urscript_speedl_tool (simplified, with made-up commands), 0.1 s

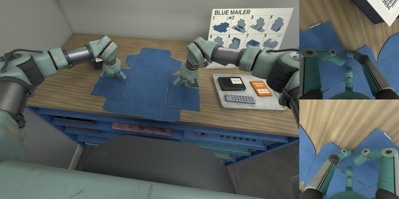R 185 554 487, -1 99 15, -8 15 -99, 11, tips 0 -2 148, 17 9 108, -17 10 108. L -193 555 556, -7 94 32, 6 -32 95, 10, tips 0 1 147, 16 -9 109, -17 -10 108. Base. Head 7 55. Camera 1430, 0 82 57, 100 0 0

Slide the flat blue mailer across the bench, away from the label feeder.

right: speedl(in_tool([0.014, 0.076, -0.006, -0.13, 0.01, 0.06]), a=5)
right: rq_move(237)
right: set_thumb([0.000, 0.000, 0.000])
right: set_index([0.000, 0.000, 0.000])
right: set_middle([0.000, 0.000, 0.000])
left: speedl(in_tool([0.000, -0.111, -0.028, 0.29, -0.08, 0.02]), a=5)
left: rq_move(234)
left: set_thumb([0.000, -0.010, -0.002])
left: set_index([0.000, 0.000, 0.000])
left: set_middle([0.000, 0.000, 0.000])
set_base([0.000, 0.000, 0.00])
set_head([0.00, 0.00])
